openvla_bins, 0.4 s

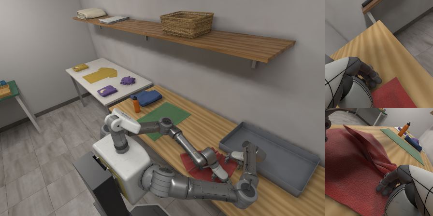R 499 407 1266, 4 78 62, -74 -40 55, 70, tips 12 7 134, 25 94 136, 6 93 136, -11 95 131. L 371 501 1160, 9 80 59, -73 -35 58, 69, tips 12 -8 134, 25 -94 136, 7 -94 135, -11 -95 132. Base. Camera 1131, -9 -81 -58

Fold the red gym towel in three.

127 128 129 128 128 128 137 129 139 128 128 123 128 128 125 127 128 123 128 127 128 130 128 128 128 140 129 118 128 128 133 128 128 131 128 128 133 128 128 128 128
